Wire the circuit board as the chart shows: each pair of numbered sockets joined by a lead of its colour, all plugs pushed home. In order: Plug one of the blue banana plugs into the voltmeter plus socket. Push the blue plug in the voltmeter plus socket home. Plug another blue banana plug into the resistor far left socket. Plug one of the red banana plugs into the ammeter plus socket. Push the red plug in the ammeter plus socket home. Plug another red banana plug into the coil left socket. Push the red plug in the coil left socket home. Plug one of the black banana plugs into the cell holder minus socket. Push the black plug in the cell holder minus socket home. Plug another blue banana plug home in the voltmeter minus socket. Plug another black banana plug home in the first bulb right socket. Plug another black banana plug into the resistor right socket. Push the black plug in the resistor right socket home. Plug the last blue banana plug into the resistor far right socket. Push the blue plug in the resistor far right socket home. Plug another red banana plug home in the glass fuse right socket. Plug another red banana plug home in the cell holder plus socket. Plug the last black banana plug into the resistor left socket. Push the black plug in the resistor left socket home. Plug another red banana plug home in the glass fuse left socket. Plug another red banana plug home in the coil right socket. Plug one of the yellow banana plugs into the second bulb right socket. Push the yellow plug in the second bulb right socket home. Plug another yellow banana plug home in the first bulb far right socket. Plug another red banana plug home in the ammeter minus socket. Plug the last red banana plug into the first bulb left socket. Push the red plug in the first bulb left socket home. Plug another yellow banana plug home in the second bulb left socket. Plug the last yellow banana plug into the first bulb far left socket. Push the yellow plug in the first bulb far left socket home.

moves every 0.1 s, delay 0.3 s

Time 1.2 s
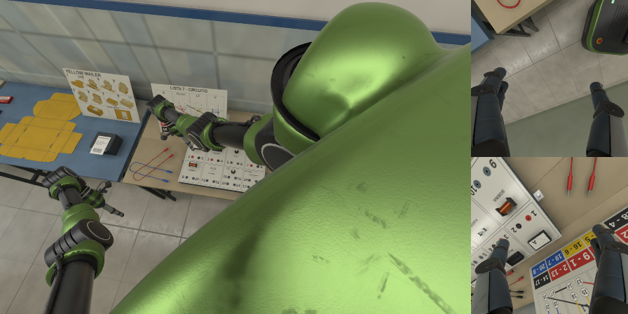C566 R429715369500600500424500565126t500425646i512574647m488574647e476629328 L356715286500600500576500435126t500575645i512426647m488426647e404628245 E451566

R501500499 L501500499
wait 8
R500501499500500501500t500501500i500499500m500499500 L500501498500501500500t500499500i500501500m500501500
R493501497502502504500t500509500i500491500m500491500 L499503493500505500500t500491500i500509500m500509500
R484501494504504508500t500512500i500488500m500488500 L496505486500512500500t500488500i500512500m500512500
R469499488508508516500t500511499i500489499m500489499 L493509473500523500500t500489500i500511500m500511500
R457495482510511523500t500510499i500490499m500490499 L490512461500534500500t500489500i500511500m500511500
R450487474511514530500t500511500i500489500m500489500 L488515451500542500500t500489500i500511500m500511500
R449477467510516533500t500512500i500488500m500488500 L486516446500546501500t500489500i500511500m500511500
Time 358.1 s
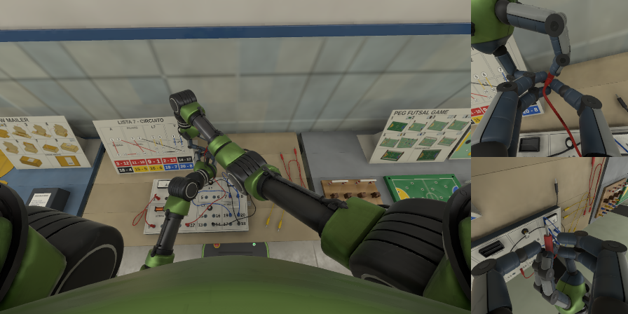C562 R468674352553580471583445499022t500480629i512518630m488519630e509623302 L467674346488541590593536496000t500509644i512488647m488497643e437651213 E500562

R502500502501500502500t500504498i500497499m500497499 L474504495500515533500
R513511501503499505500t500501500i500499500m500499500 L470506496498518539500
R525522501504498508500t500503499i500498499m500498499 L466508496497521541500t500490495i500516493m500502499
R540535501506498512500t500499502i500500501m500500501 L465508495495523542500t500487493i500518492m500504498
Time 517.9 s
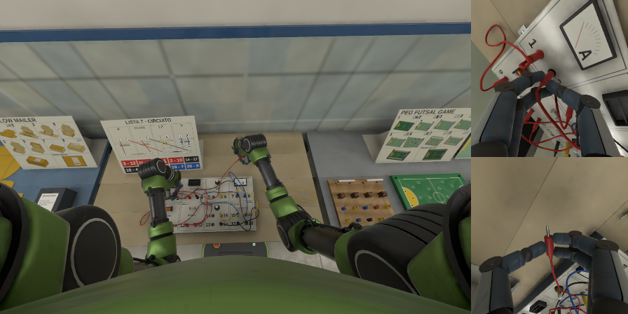C562 R506710360500600499568499426007t500488628i512512630m488512630e548655266 L427711310486592464558537573000t500503640i512485647m488501642e448656234 E500562

R465454480489486495500 L500507498
R462458477487484493500 L500507498
R459462475485484492500
R457467472483483490500
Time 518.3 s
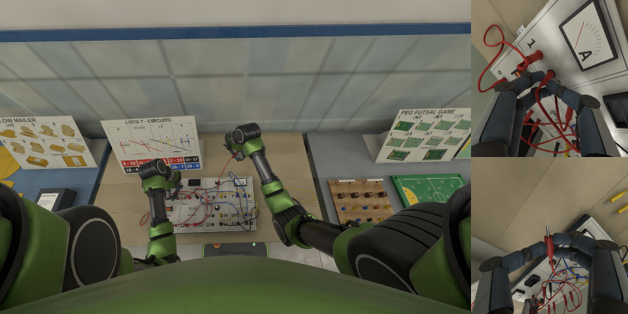C562 R497695355504600491576492436007t500488628i512512630m488512630e545654270 L427712310487592464558537573000t500503640i512485647m488501642e448656234 E500562

R457472471482483489500
R461478473483484489500 L500507498
R468483478486487490500
R479490485490491493500
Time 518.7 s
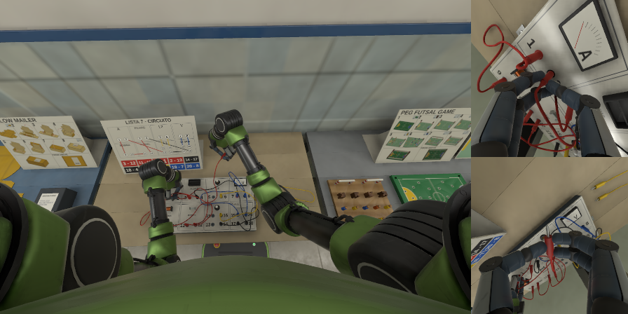C562 R485682346516596477585475453007t500488628i512512630m488512630e536649279 L427712310486592464558537573000t500503640i512485647m488500642e448656234 E500562

R488495491494495496500
R495499496497498498500
Lt500483490i500528487
hold
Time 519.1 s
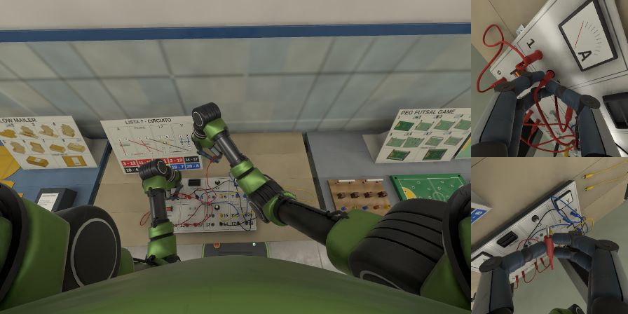C562 R475677339530589467587460470007t500488628i512512630m488512630e525643286 L427712310486592464558537573000t500502640i512484647m488501642e448656234 E500562

hold
L499505498t500485492i500526489m500509496
L499504498t500497499i500515494m500498500
L499503498t500511504i500503498m500486504
L500502499t500516505i500498499m500483504
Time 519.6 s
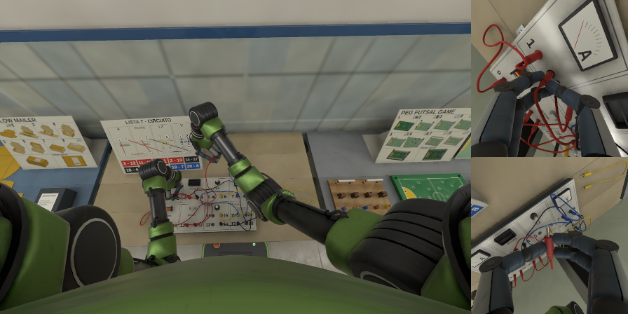C562 R474676338531589465587459472007t500488628i512512630m488512630e524642287 L427712310486592464558537573000t500502640i512484647m488501642e448656234 E500562

L500501499t500516505
Li500497500m500492502
R501500499 L501496499t500503501i500499500
L501493499t500499500
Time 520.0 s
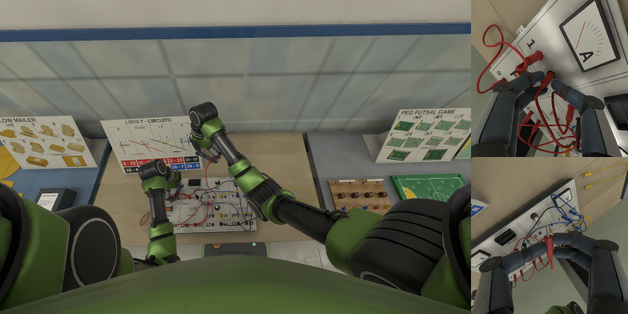C562 R475676338531589465587459472007t500488628i512512630m488512630e524642287 L427713309487592464558537573012t500514644i512484646m488487645e449656234 E500562

L500485499
L500476500
L500467500
L501461500501502500500t500502500i500498500m500498500
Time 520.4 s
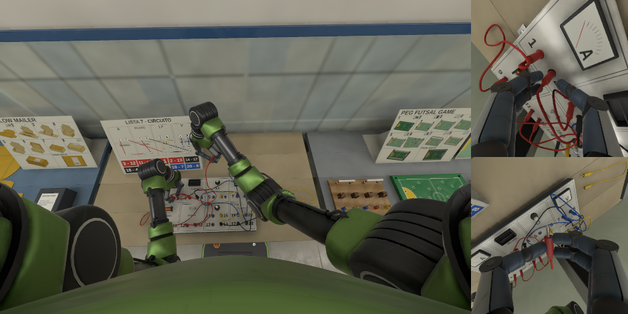C562 R475676338531589465587459472007t500488628i512512630m488512630e524642287 L427711309487592464558537573020t500519646i512482647m488483647e448656234 E500562

L503460501503507500500
L506462503507514501500i500499500
L509466505513523502500
L513470507518531503500
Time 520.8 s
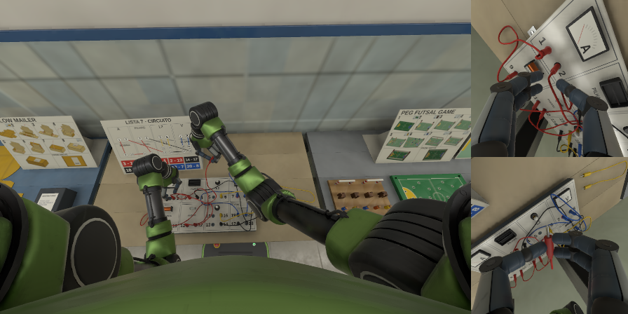C562 R475676338531589465587459472007t500488628i512512630m488512630e524642287 L427700309487593465559536572021t500520646i512481647m488482647e448656234 E500562

L516472508522537504500
L518473509524539505500
L521474510526540505500
L523475511527539506500
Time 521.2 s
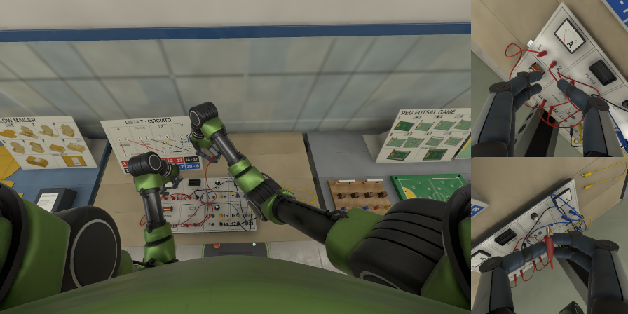C562 R475676338531588465587459472007t500488628i512512630m488512630e524642287 L430689312477596484576528559023t500521646i512481647m488481647e448656231 E500562

L525475512528539506500
L527475513529538507500
L530475514530537508500
L534476514531536508500
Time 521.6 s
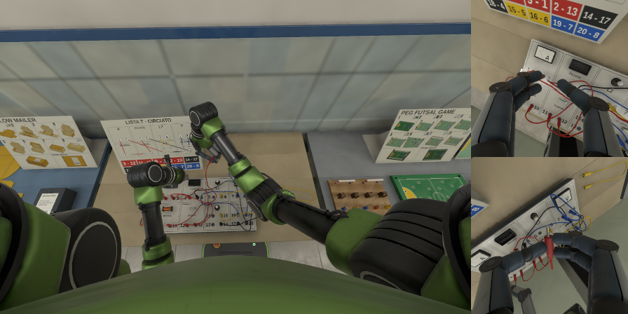C562 R475676338531588465587459472007t500488628i512512630m488512630e524642287 L436680317473593523594521527023t500521646i512481647m488481647e450654220 E500562

L538478513532535509500
L542481510533534509500
L546487507533533509500
L547494504531531509500
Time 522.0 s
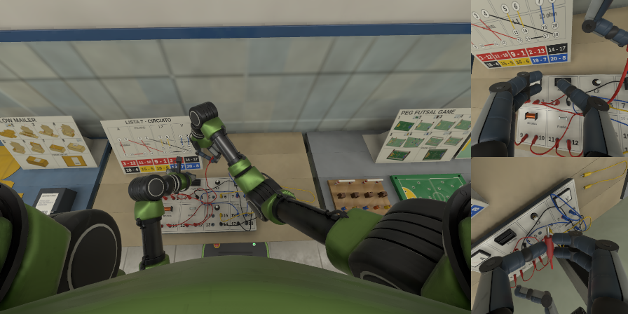C562 R475676338531589465587459472007t500488628i512512630m488512630e524642287 L446672322483577562596526494023t500521646i512481647m488481647e450649208 E500562

L542504502526525507500
L534513501520518505500
L522518500512511503500
L512519500
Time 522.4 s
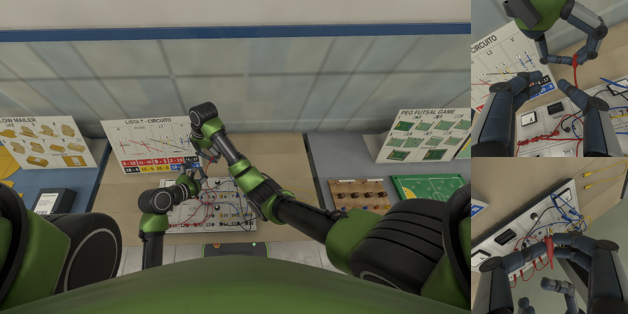C562 R475676338531589465587459472007t500488628i512512630m488512630e524642287 L461667326504549587587542472023t500521646i512481647m488481647e447644198 E500562

L505515500
L502510500
hold
hold
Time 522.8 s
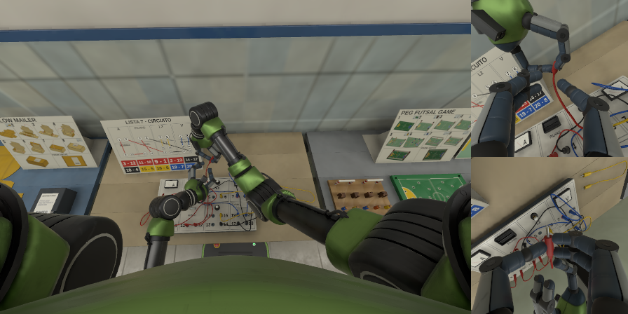C562 R475676338531589465587459472007t500488628i512512630m488512630e524642287 L469671326514537592581549468023t500521646i512481647m488481647e442642195 E500562

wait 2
L500501500
Re501496499 Le501496500
R500502499e501493498 Le501491500
Re502489497 Le500487500
Re502486497 L501502499e500484501
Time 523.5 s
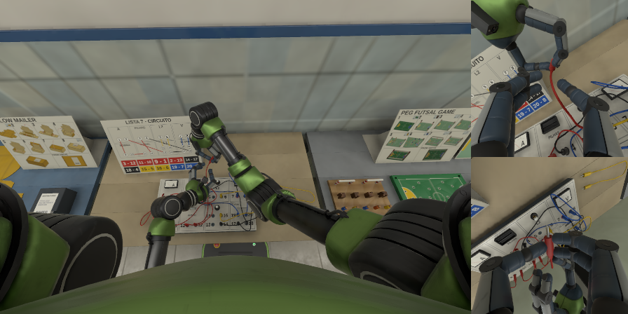C562 R475676338531589465587459472007t500488628i512512630m488512630e524642287 L469673327514537592581549468023t500521646i512481647m488481647e442642195 E500562

Re503483497 Le500481501
Re503480497 Le500478502
Re503477497 Le500476502
Re503476497 Le501475503
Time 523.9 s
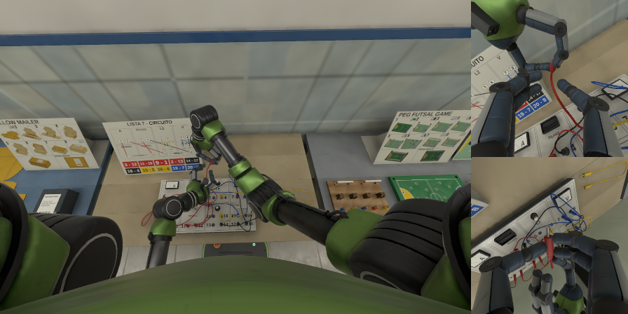C562 R475681338531588465587459472007t500488628i512512630m488512630e524643286 L469677327514537592581549468023t500521646i512481647m488481647e442643195 E500562

Re502475497 Le501475504
Re502475497 Le501475504
Re502474498 L500501499e501475505
Re502474498 Le501475505
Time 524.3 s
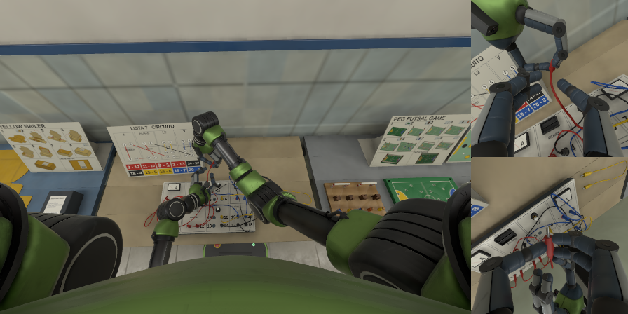C562 R475689338531588465586458472007t500488628i512512630m488512630e525645285 L469686327514537592581549468023t500521646i512481647m488481647e442644196 E500562

Re501474499 Le501477506
Re501477499 Le501479506
R501500500e500480500 Le500482505
Re500483500 Le500485504
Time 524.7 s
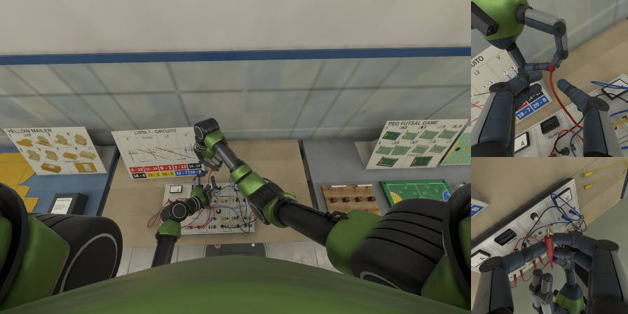C562 R475698338531588465586458472007t500488628i512512630m488512630e525645285 L469695327514537592581549468023t500521646i512481647m488481647e442645197 E500562

Re500487500 L500500499e500488503
R500499499 Le500492502
R500500499
hold
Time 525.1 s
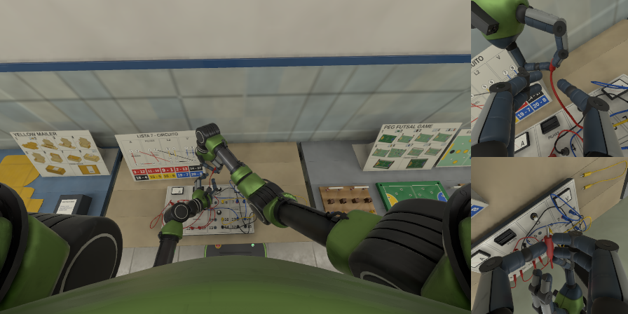C562 R475705338531588465586458472007t500488628i512512630m488512630e525644285 L469701327514537592581549468023t500521646i512481647m488481647e442645199 E500562

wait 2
L502501503
L504502507501500500500
L507503513
L508504517t500495500i500504500m500504500
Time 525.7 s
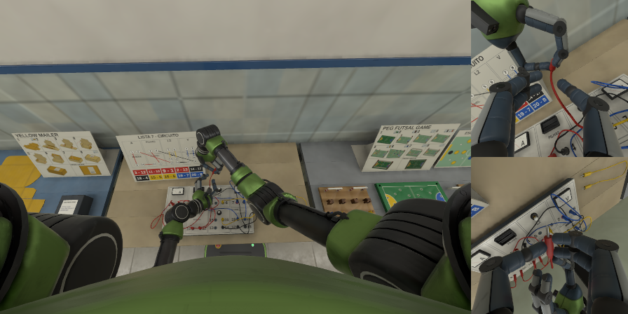C562 R475706338531589465587459472007t500488628i512512630m488512630e525644285 L469703327514537592581549468023t500521646i512481647m488481647e442645200 E500562

L508504517t500494500i500505500m500505500
Rm500495498 L507504515t500494500i500505500m500505500
L505503510t500495500i500505500m500505500
L504502506t500496498i500502499m500502499
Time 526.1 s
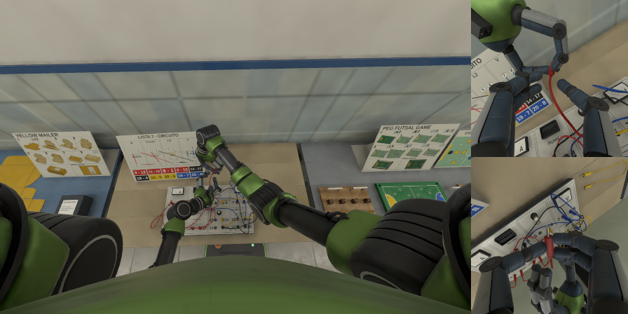C562 R475706338531589465587459472007t500488628i512512630m488512630e525644285 L470704330514536592581549468022t500520646i512481647m488481647e441647203 E500562

L502501502t500488495i500508497m500508497
Lt500497499i500502500m500502500
Lt500491497i500508498m500506498
Rt500503499i500497499m500497499 Lt500485493i500514495m500510496
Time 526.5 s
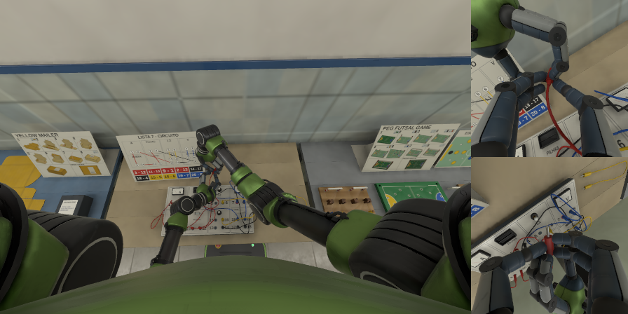C562 R475706338531589465587459472007t500488628i512512630m488511630e525644285 L472705334514536592581549468010t500513646i512487647m488487647e440649207 E500562

Rt500501500i500499500m500499500 Lt500484492i500514494
Rt500499500i500501500m500501500 Lt500488494i500513495m500505498
Rt500498499i500502499m500503500 Lt500492496i500511496m500500501
Rt500497499i500504499m500504500 Lt500494498i500509497m500498501
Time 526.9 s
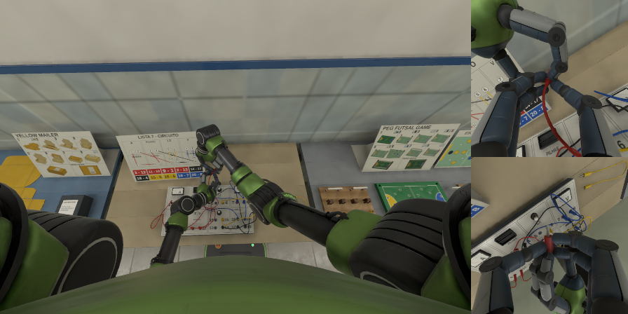C562 R475706338531588465587459472007t500487629i512511630m488511629e525644285 L472705334514536592581549468001t500509644i512487646m488494644e440649207 E500562

Rt500496500i500505500m500505501 Lt500496499i500508497m500497501
Rt500495501i500505501m500507502 Lt500497499i500507497m500497501
Ri500504501m500505501 Lt500498500i500506498m500497502
Lt500499500m500497502
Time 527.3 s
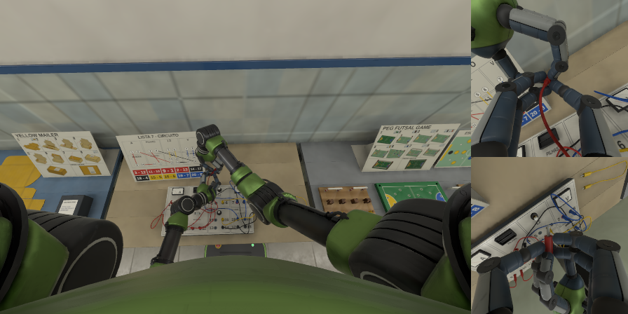C562 R475706338531588465587459472011t500485628i512513630m488513629e525644285 L472705334514536592581549468000t500508644i512487647m488497643e440649207 E500562

Lt500501500i500504498m500496501
Lt500498499i500505498m500498500
R500499500 Lt500493497i500508497m500502499
R500498501 L500500497t500488494i500511496m500506497
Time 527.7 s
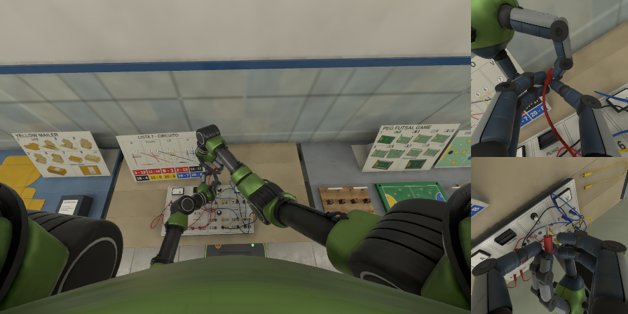C562 R475706338531589465587459472021t500480629i512518630m488518630e525644285 L472705335514536592581549468002t500509645i512487647m488494645e440649207 E500562

R499493505 L498499493m500506498
R500489509501499500500t500503500i500497500m500497500 L494499489499499500500i500512495
R506485511504496501500t500502500i500499500m500499500 L487500482496496499500t500491496i500513494
R515484512508490502500t500503500i500497500m500497500 L480502476492493499500t500492497m500502499
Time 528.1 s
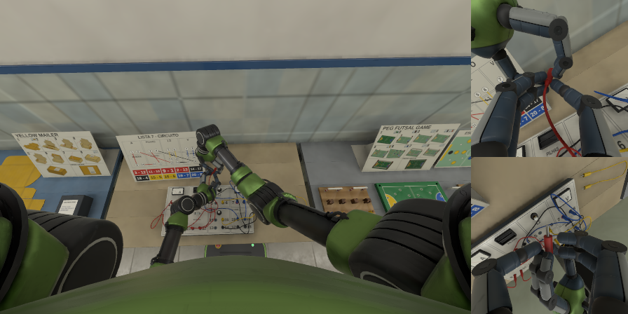C562 R475706339531589465587459472022t500480629i512519630m488519630e525644285 L472705334514536592581549468001t500509644i512488646m488494644e440649207 E500562

R531488509513482503500t500502499m500499499 L471507467485488498500
R547492506517474504500t500504498i500497499m500497499 L466510460479484497500
R561496503519467502500t500501500i500499500m500499500 L468513450472482497500
R570499500520462500500t500499501 L475513442468483497500t500489495i500516494m500503499
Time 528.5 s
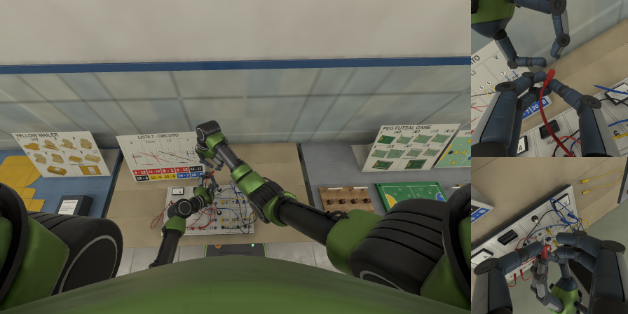C562 R476702342532590470588460474018t500482629i512517630m488517630e526644285 L469705329511540591583547469000t500508643i512487646m488497643e442647202 E500562

R575503497518460497500m500500501 L487513436466488500500t500486493i500518492m500506497
R577507493516460494500 L498511433466493502500t500483491i500520490m500508496
R576514489511462493500 L508511434468501506500t500481490i500523489m500509495
R575521485506465492500 L514510439471507508500t500479488i500525487m500510494
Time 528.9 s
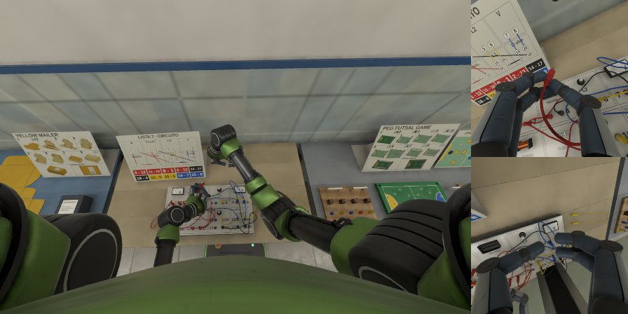C562 R493700345533594500594467497014t500484629i512515630m488516630e538652273 L458708315498563578589536473000t500508644i512487646m488497643e447642194 E500562

R570530481501466492500 L519511449476513510500t500479487i500526486m500510494
R563538478497465493500 L522511460480518511500i500527486m500510494
R550547478494462495500 L526513470484520512500t500479488m500510495
R538554479490460497500 L527516476487521514500
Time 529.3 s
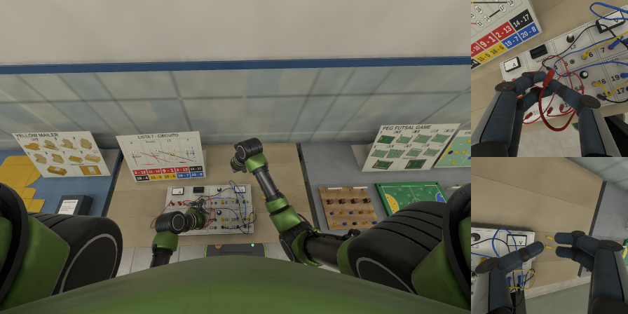C562 R518703343533590528586459531015t500483629i512515630m488516631e551657256 L459712293493586550589528464000t500506643i512487646m488500642e439637189 E500562

R525560482487459500500 L526521482488519516500t500482490i500526487m500508496
R516563485483460504500 L523526487489516518500t500481489i500527486m500509495
R509563489481464507500 L519530491489511519500t500480489i500528486m500510495
R506559492480469508500 L514531495491507519500t500484492i500524488m500506497
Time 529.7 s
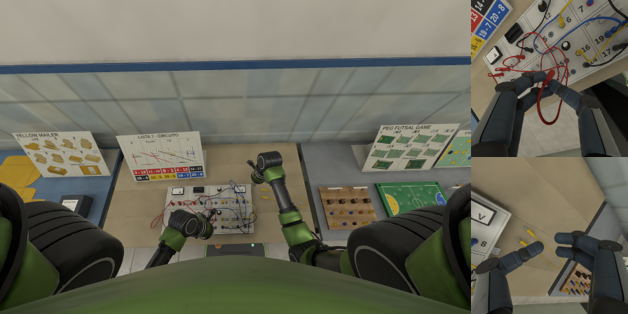C562 R536717337525590536563457565015t500483629i512515630m488515631e556657245 L467716281490593534575530441000t500506643i512487646m488501642e419640199 E500562

R503549494482477508500 L509526497493503516500t500489495i500521490m500503499
R502537496485484506500 L505518498495501511500t500494498i500516493m500498501
R501522497490491504500 L502510499497500506500
R500512498494495502500
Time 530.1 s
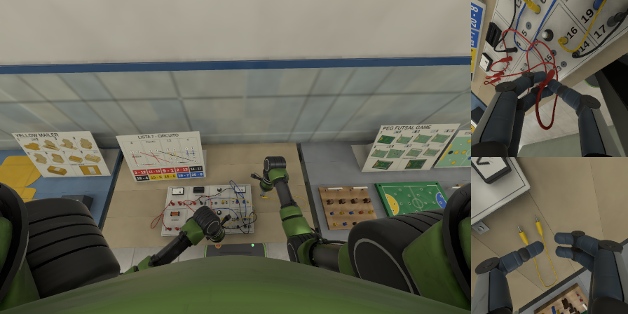C562 R540737332507597524531475592015t500483629i512515630m488515631e554657252 L473725277475593526558536427000t500506643i512487646m488501642e415648219 E500562

hold
R500502499
hold
hold
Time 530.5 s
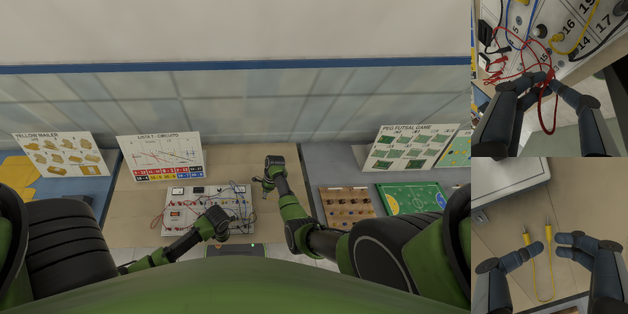C562 R540746331498599511519490598015t500483629i512515630m488515631e553656263 L474730277466591522554538425000t500507644i512487646m488498643e419651225 E500562

hold
R500505500500501500500 L500503499498500500500
R500510501500502500500 L501506500496500500500
R500517503499503500500 L501511500492500499500
R500522504499503500500 L501514501489500499500
R500524504500503500500 L501516501489500499500
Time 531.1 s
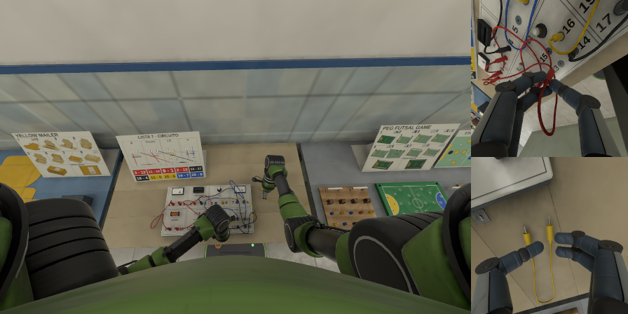C562 R540747331498600510518491598015t500483629i512515630m488515631e553656264 L474730277466591522554538425000t500507644i512487646m488498643e419651225 E500562

R499524503 L501515501491500499500
R499520501 L500514500
R499516500t500504500i500496500m500496500 L500513499
R500511499t500505500i500495500m500495500 L500513499
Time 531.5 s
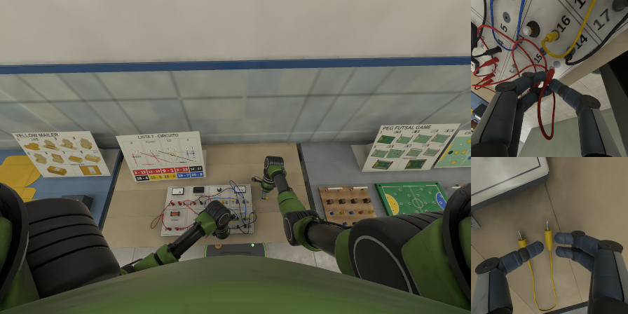C562 R540753332499600509521492597015t500483629i512515630m488515631e553655269 L474734277466593512554530421000t500507644i512487646m488498643e424653226 E500562

R500509500i500495500m500495500 L501513498
Rt500498502i500499500m500499500 L501514498t500492496i500517492m500502499
R501506501t500499501i500498499m500498499 L501514498t500488495i500519491m500504498
R501502501t500502500i500497498m500497498 L501512498t500486494i500522490m500506497
